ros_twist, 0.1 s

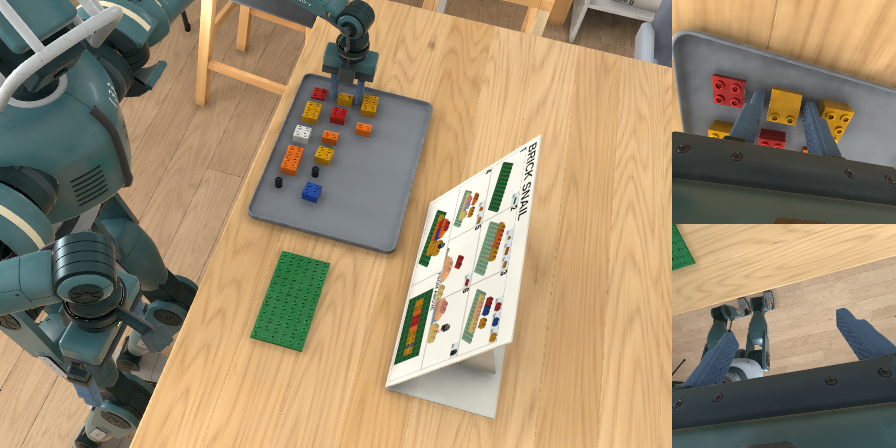R 325 -354 326, 0 0 -100, 0 -100 0, 110. L 419 500 22, 0 0 -100, 100 6 0, 43. Base. Camera 645 -718 1241, -10 58 -81, 96 28 8

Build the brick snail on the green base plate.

right_twist: {linear: {x: 0.000, y: 0.000, z: 0.000}, angular: {x: 0.00, y: 0.00, z: 0.00}}
right_gripper: {position: 0.110}
left_twist: {linear: {x: 0.000, y: 0.000, z: 0.000}, angular: {x: 0.00, y: 0.00, z: 0.00}}
left_gripper: {position: 0.003}
cmd_vel: {linear: {x: 0.000, y: 0.000}, angular: {z: 0.00}}
